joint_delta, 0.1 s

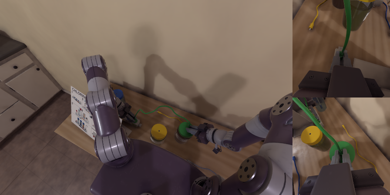R joints 11 17 37 126 -80 -44 -1, 338 -87 175, 25 65 -72, 93 -36 0, 12. L joints 44 64 1 116 -134 -44 -1, 299 266 65, 0 -69 -72, -100 2 -1, 13. Torso joints 807. Base. Camera 5 31 833, 53 25 -81, 42 -91 0

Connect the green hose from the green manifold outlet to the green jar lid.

R488504505495514518498488 L493504507502513527491487 T498 B500500500
